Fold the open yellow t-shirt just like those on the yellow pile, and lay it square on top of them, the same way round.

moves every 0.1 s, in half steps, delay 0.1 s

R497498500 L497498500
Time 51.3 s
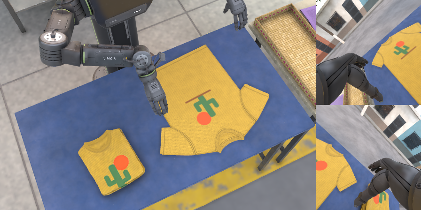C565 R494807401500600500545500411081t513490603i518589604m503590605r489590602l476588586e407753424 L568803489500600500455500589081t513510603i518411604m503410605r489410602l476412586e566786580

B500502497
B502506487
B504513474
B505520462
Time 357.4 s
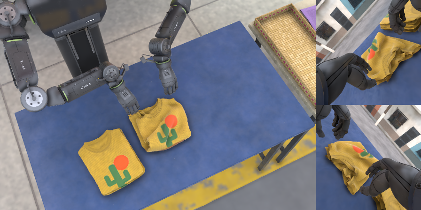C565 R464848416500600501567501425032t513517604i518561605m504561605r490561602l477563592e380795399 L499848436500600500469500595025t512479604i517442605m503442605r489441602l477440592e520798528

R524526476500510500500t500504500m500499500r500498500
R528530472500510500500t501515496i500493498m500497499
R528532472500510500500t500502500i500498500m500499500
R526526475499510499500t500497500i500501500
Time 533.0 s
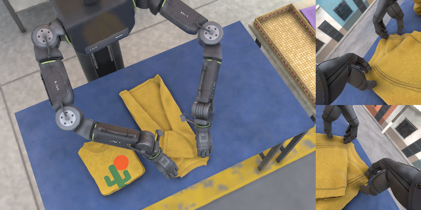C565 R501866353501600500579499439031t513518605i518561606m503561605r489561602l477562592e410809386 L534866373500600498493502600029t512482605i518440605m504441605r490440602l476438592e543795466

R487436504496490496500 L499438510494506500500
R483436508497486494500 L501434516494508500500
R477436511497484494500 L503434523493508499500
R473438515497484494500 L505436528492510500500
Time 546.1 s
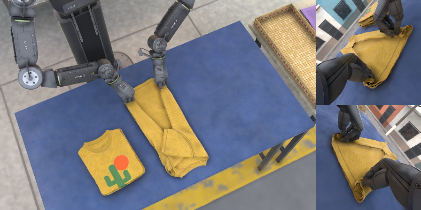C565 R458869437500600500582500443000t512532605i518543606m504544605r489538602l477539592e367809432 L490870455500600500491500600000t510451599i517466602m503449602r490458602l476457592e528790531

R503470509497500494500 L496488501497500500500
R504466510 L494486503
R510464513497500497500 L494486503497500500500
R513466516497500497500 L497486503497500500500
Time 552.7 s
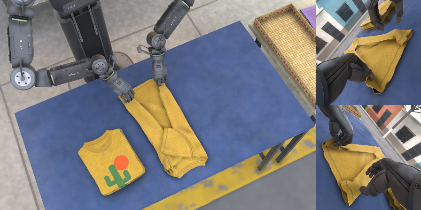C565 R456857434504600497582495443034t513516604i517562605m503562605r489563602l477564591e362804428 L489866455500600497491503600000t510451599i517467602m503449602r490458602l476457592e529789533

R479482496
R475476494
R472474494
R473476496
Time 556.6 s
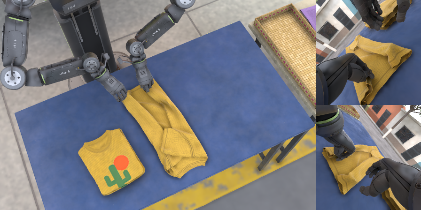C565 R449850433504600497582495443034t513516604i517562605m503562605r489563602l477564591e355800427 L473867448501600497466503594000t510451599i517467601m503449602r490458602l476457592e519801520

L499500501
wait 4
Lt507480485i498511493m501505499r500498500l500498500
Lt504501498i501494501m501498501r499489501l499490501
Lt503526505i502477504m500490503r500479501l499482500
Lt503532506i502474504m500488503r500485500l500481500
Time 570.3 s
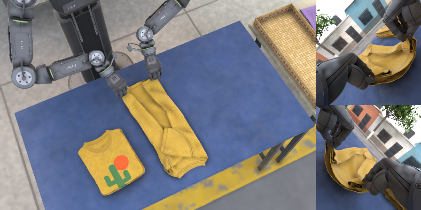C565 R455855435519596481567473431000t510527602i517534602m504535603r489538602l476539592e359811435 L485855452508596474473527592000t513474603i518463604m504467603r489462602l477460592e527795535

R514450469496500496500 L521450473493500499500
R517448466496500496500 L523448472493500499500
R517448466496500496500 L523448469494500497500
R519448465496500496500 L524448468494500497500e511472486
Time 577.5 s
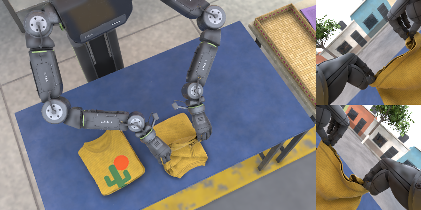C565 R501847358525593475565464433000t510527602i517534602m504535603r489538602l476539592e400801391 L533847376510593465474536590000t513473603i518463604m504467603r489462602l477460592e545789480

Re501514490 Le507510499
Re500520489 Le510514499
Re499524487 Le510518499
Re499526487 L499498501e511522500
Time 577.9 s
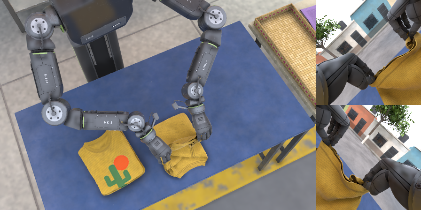C565 R501847358525593475565464433000t510527602i517534602m504535603r489538602l476539592e399803390 L533847376510593465474536590000t513473603i518463604m504467603r489462602l477460592e546790480

Re500528486 Le511522500
Re500528486 Le510522499
Re502528487 Le510522499
Re501524490 L499498501e507520499
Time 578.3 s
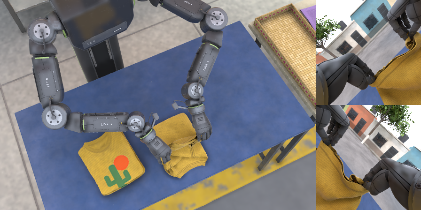C565 R501847358525593475565464433000t510527602i517534602m504535603r489538602l476539592e398808387 L533847376510593465474536590000t513473603i518463604m504467603r489462602l477460592e548794481

Re503520492 L499500501e504518499
R499500501e503516494 L499500501e504514499
Re503510497 Le503512497
hold
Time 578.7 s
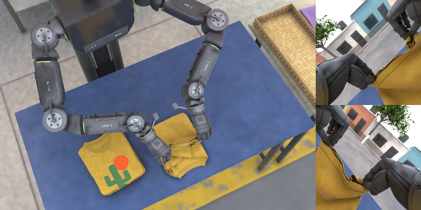C565 R501847358525593475565464433000t510527602i517534602m504535603r489538602l476539592e398812386 L533847376510593465474536590000t513473603i518463604m504467603r489462602l477460592e549797481

hold
hold
R499504499501500501500 L500502497
R500508494 L501506493
R506512489 L504512487501500501500
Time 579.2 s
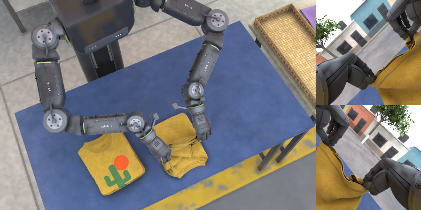C565 R501847358525593475565464433000t510527602i517534602m504535603r489538602l476539592e398812386 L533847376510593465474536590000t513473603i518463604m504467603r489462602l477460592e549797481

R509516483 L507516484
R511522480501500501500 L510524479503500500500
R514528477 L513528476
R516530476500500503500 L511532475503500500500
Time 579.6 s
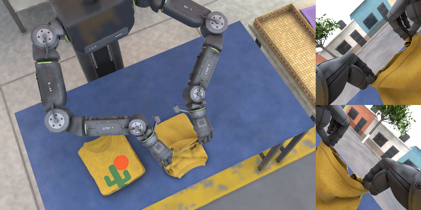C565 R502850355524594476565466432000t510527602i517534602m504535603r489538602l476539592e400813386 L535850373510594466474535590000t513473603i518463604m504467603r489462602l477460592e548798479

R516532476500500503500 L511532475
R516534479503500503500 L510534473504500501500
R516534482504500504500 L509534475506500503500
R514532483504500504500 L506530477506500503500
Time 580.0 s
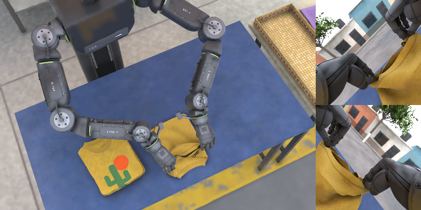C565 R505855351523595477566467432000t510527602i517534602m504535603r489538602l476539592e405813387 L537856369509594468474533591000t513473603i518463604m504467603r489462602l477460592e546801474

R513526487504502504500 L504526482504500501500
R510520490 L503520486503500500500
R506514494503500503500 L500516492503500500500
R503508497501500501500 L500508494
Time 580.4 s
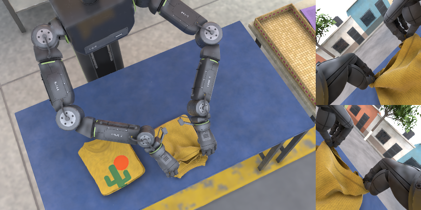C565 R508861348520596479566471431000t510527602i517534602m504535603r489538602l476539592e410814389 L538861365508595471474530592000t513473603i518463604m504466603r489462602l477460592e543802470

hold
hold
hold
hold
hold
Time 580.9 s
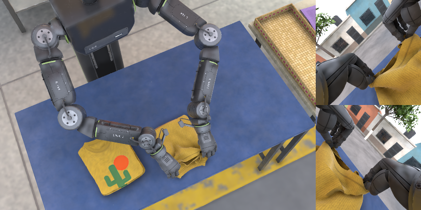C565 R509862348519596480567472431000t510527602i517534602m504535603r489538602l476539592e411814389 L538862364508596472474529592000t513473603i518463604m504466603r489462602l477460592e542802468

hold
R497502500501500501500 L499502501503500500500
R496506499503500503500 L500506503504500501500
R494510497504500504500 L503510503507500501500
R493514496506500506500 L506514503508500503500
R493516496507500507500 L507516504511500503500e493484479
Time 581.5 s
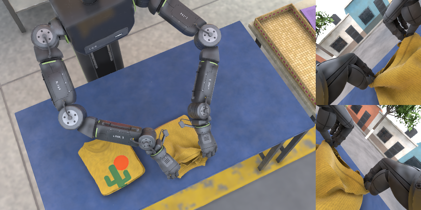C565 R508863347518597481567474430000t510527602i517534602m504535603r489538602l476539592e412813390 L538863364507596474473527593000t513473603i518463604m504466603r489462602l477460592e541802468

R494516494508500509500 L507516504511500503500
R494514494507500507500 L506514503510500501500
R494510497506500506500 L504510501507500501500
hold
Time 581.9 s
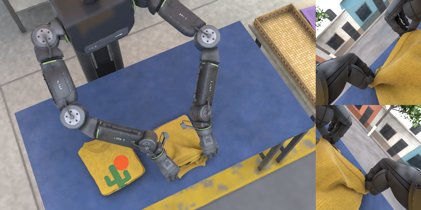C565 R507866346513598486568480429000t510527602i517534602m504535603r489538602l476539592e414813390 L540866365505598480473520594000t513473603i518463604m504466603r489462602l477460592e541800465

hold
L497500503
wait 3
R500498497501500501500t507531484i498486491m501494496r500502500l500502500 L501498499503500500500t504466481i497518489m501504496r500498500l499498500
R501498496t504518494i500500499m500505500r500507500l499509501 L501498496t502479493i499503498m500493501r499490501l498492501
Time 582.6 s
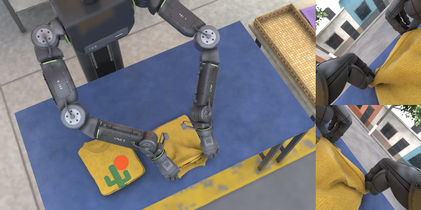C565 R507867346512598487568482429000t510527602i517534602m504535603r489538602l476539592e414812390 L540867365505598481473519594000t513473603i518463604m504466603r489462602l477460592e540799464

R504498493503500503500t503499501i501517503m500520503r499515501l499518501 L503498492504500501500t500499500i500485502m499483503r500483500l499484501
R504498493503500503500t502492502i501521503m500522502r500515500l500516500 L501498493504500501500t499508501i500478502m499480502r500485500l500483500
R503496492503500503500t503488503i500520501m500519501l501512499 L503496492504500501500t499512502i500480500m500484500r501491499
R503496492503500503500t501491502i499513500m500508500r501508499l501506499 L503496492504500501500i500488499m500488500r501493500
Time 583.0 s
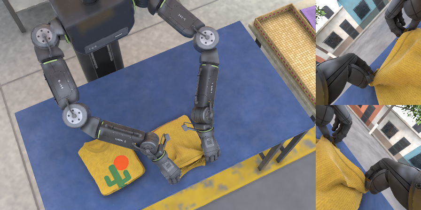C565 R508867345511599488569484429009t512528603i518548605m503551606r489551603l475554593e416811390 L541867364504599484473517595008t513471603i518451606m503452605r489448603l476446593e539798462

R504496493503500503500t500497501i499505500l501504500 L503496492504500501500t500504501i500497500m501494501l501496499
R504494493503500503500 L501494493i500501500r500497500
R503492494503500503500 L503492494503500500500
R503486494 L500486494503500500500m500501500
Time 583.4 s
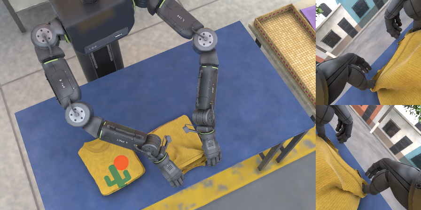C565 R509866343509599490569486429028t513519605i517559605m503559606r490559602l477561592e419810391 L542867362504599486473514595028t513481605i518440605m504441605r490441602l477439592e538797460

R503480494503500503500 L500480494504500501500
R501474496504500504500 L500474494506500503500
R500466497504502504500 L500468497507498501500
R499462501506502506500 L499462501507498501500
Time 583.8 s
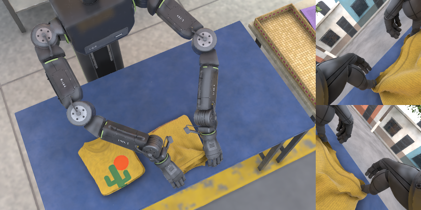C565 R510864342507599492569489429027t512520605i517559605m503559606r490559602l477561592e421808391 L542864361503599488473512595028t513481605i518441605m504441606r489441602l477439591e537795458

R494460508506504506500e501476490 L494458508507496501500
R491460514506504506500e496476487 L491458514508496503500
R487464518506504506500 L489464520507496501500
R486468520 L486468520507498501500
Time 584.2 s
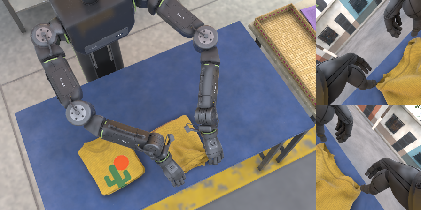C565 R509858343504600495568494427027t512520605i517559605m503559606r490559602l477561592e421804389 L542858361502600493471507595027t513481605i518441605m504441606r489441602l477439591e538791458

R486476520504502504500 L486476520504498501500
R489482517 L489482517504498501500e506482503
L491490511
R496494507
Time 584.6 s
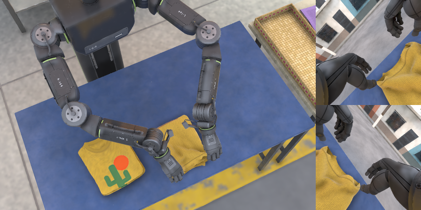C565 R507853346502600497567497426027t512520605i517559605m503559606r490559602l477561592e418802387 L540853364501600496469504595027t513481605i518441605m504441606r489441602l477439591e541788460

hold
hold
hold
R493496507t500497500i500503500m500503500r500504500l500503500 L494496508t500503500i500497500m500496500r500496500l500497500
R487494515 L490494518
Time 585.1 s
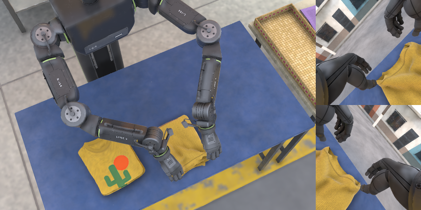C565 R507853347501600498567497426027t512520605i517559605m503559606r490559602l477561592e418802387 L540853365501600497469503595027t513481605i518441605m504441606r489441602l477439591e541787460

R481492527 L486492528499502499500
R477490537500498497500 L479490538
R470490546 L473488546497504500500
R466490553499496499500 L467488555
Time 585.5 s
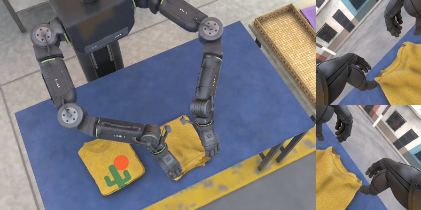C565 R505852350502600497567497426033t512517605i517562605m503562606r490563602l477564592e414803385 L538852369501600496470504595034t513483605i518438605m504438606r489437602l477436591e543786464

R461492558499496499500 L464490561497504500500
R461492561499496499500 L463494562
R461496561499498499500 L463496562499502499500e520496540
R461498561499498499500 L463498562499502499500
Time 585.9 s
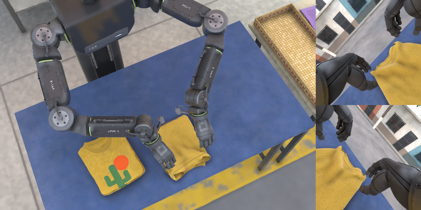C565 R499850359503600496569495427033t512517605i517562605m503562606r490563602l477564592e405805384 L533850378502600494471506596034t513484605i518438605m504437606r489437602l477436591e548786472

R461502561e465506496 L464500561
R463504562 L464504561
R464506561 L464508561
R466510559 L464510561
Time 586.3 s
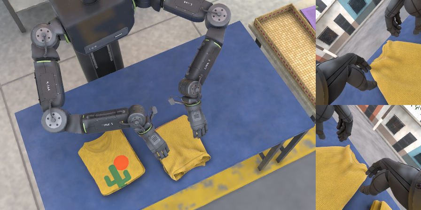C565 R493851369504600495569494428033t512517605i517562605m503562606r490563602l477564592e398807383 L527851388502600493472507596034t513484605i518438605m504437606r489437602l477436591e551786479

R469512554 L469512554
R473512546 L471512545
R479510535 L477510537
R483508525 L481508527
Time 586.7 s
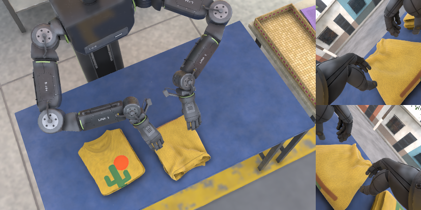C565 R488852379504600495569494428033t512517605i517562605m503562606r490563602l477564592e394810384 L522853398502600493472507596034t513484605i518438605m504437606r489437602l477436591e553788485

R489504517 L489504517e501498504
hold
hold
hold
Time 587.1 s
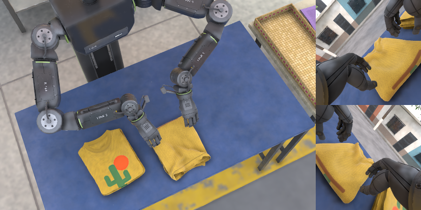C565 R486854382504600496569494428033t512517605i517562605m503562606r490563602l477564592e393811384 L520854401502600494472507596034t513484605i518438605m504437606r489437602l477436591e553788486

hold
R501504499 L500504500
R503508497501502501500 L503508497501498501500
R507516496501504501500 L506516494501496501500
R509522494503506503500 L507522493504494501500
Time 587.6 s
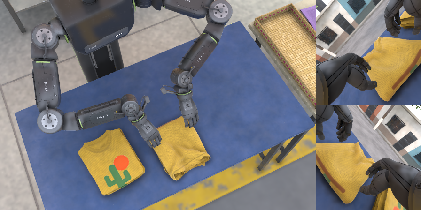C565 R486855382504600496569495428033t512517605i517562605m503562606r490563602l477564592e393811385 L520855401502600494472506596034t513484605i518438605m504437606r489437602l477436591e553788486

R510528493504508504500 L509530492504492501500
R510534490504508504500 L509534492507492501500
R509538492504508504500 L507538493506492503500
R504540493 L504538493506494503500
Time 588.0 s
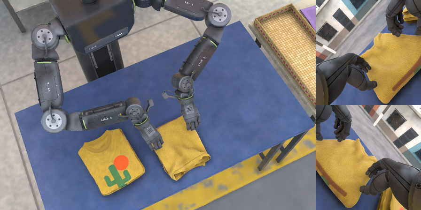C565 R488860380501600498566498425033t512517605i517562605m503562606r490563602l477564592e396813386 L522860399501600497468503595034t513484605i518438605m504437606r489437602l477436591e552790484

R503536497504504501500e508508506 L501536496
R500532500 L500532497503500500500
R500524500501500501500 L499526499
R499518499 L499518499
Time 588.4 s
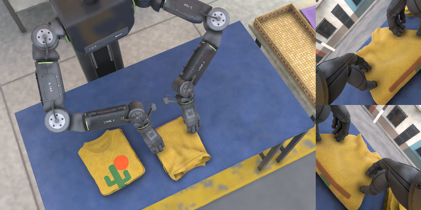C565 R489866380500600501564501423033t512517605i517562605m503562606r490563602l477564592e398815387 L522866398500600500466500594034t513484605i518438605m504437606r489437602l477436591e551794481

R497510500 L499510501
Rt500499499
hold
Ri501501500
hold
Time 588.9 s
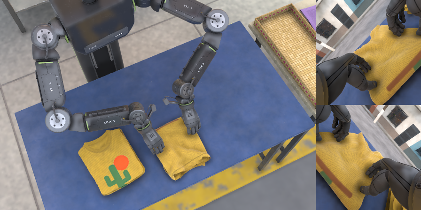C565 R489868380499600500564501424033t512517604i517562605m503562606r490563602l477564592e398815387 L522868398500600500466500594034t513483605i518438605m504438605r489437602l477436591e550795481

Rm500501499
Rt501499500 Lt500501499
Rt500503500i500496500m500495500r500496500l500497500 Lt500494499i500504500m500505499r500505500l500505500
Rt500504500m500496500 Lt500494500m500505500
Ri500495500m500496500r500496500l500496500 Lt500496500i500505500m500505500r500505500l500505500
Rt500504500i500495500m500495500r500496500l500496500 Lt500497500i500505500m500505500r500505500l500505500
